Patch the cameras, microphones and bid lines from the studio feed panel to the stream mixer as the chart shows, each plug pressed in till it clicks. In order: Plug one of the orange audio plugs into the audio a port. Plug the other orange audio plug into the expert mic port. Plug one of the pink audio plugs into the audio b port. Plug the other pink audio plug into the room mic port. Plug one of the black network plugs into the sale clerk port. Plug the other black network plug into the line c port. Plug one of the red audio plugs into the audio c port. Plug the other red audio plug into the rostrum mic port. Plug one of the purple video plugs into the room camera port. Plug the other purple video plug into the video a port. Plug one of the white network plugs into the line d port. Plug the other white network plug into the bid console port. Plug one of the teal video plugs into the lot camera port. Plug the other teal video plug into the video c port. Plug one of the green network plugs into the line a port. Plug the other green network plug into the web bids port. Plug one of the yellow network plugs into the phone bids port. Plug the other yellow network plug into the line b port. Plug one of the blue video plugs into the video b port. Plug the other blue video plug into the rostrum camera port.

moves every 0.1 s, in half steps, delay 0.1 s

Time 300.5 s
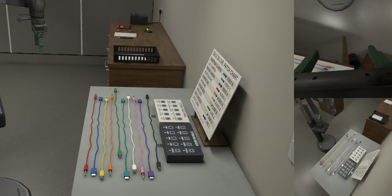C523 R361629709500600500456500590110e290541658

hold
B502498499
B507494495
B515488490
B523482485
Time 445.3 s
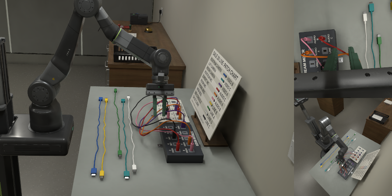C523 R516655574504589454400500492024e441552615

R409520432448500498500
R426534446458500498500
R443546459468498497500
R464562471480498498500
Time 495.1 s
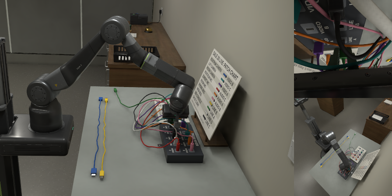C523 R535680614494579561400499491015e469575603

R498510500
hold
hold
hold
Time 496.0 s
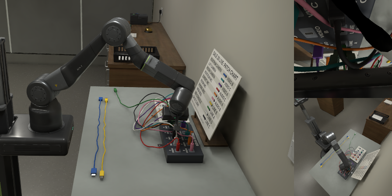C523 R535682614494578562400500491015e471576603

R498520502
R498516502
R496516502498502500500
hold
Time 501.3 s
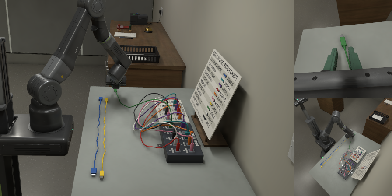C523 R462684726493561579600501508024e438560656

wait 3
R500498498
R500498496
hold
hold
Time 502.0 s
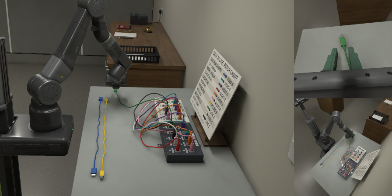C523 R462684725493561579600501508024e438560656

hold
R497502506500498500500
R497508516500494498500
R497518530500488498500
R497526540500484500500
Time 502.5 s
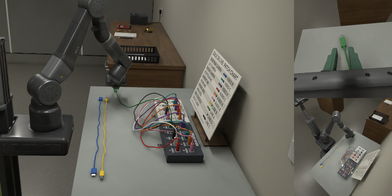C523 R462684727492561579599500510024e439561658

R494530544500484500500
R493528538500488500500
R496526526500494500500
R497522516
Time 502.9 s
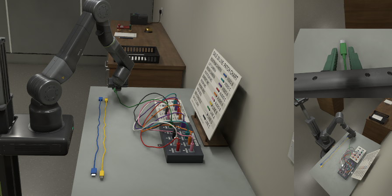C523 R461691736483562577598500521024e443568666

R495516510500500498500
R497508506
R498502502
R498500498
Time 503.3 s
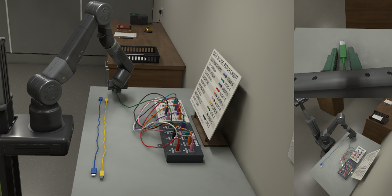C523 R461695739483562577598500522024e444571669

hold
hold
R498498498500500500476
hold
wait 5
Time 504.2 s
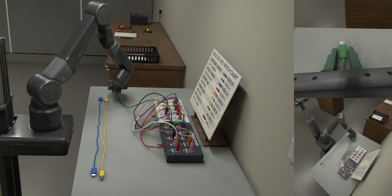C523 R461695739483562577598500522024e444571669

hold
hold
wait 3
R498486498
R500470496
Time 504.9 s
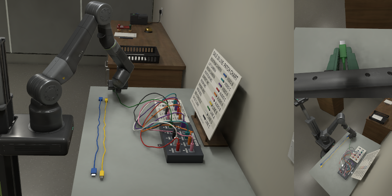C523 R461695739483562577598500522015e444571669

R511454487492500499500
R526448474482502496500
R552452450466502493500
R576460430453504490500
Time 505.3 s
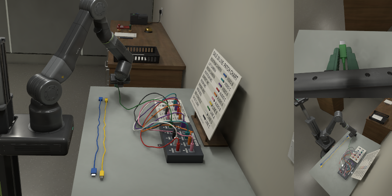C523 R465686735484569571598501522015e439564665

R593462418445506487500
R596464414443506487500
R596462414443506487500
R596462412443506487500
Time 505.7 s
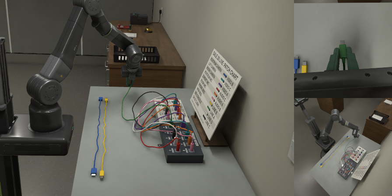C523 R484678718492592539598501518015e433558658

R594460410441506489500
R594458408441506489500
R594458410441506491500
R592456409441506491500
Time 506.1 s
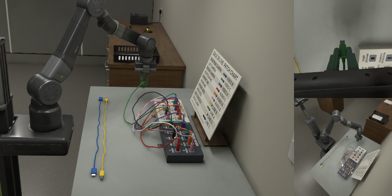C523 R505669699500600498599500514015e437560659

R590456411443506491500
R586460415444506493500
R570480428450504496500
R551504446458502496500
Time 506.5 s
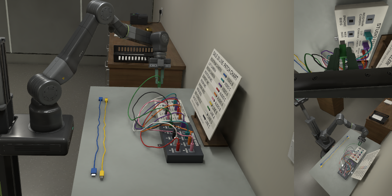C523 R524660681504591459600500509015e447569663

R529532468468502495500
R513556483478500496500
R503564492486500499500
R498560498490500499500
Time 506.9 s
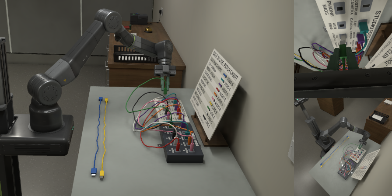C523 R530669676505580440600500508015e455579669

R498546500
R498530498
R498512498
R498502498
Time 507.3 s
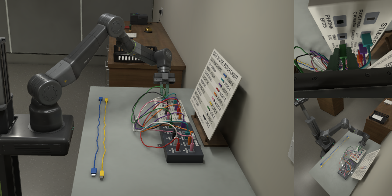C523 R530678676505578438600500508015e458585672

hold
hold
hold
hold
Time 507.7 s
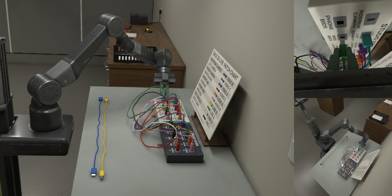C523 R530678676505578438600500508015e458585672

hold
hold
hold
hold
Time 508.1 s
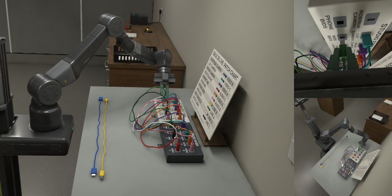C523 R530678676505578438600500508015e458585672

R498502498
R498508498
R498514498500500502500
R500516498
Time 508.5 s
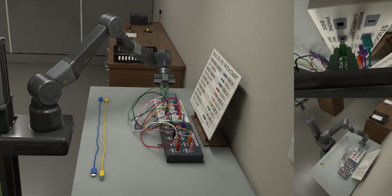C523 R530679676505578438600500508015e458586673

R500512498
R498508498
hold
R498504498502500500500
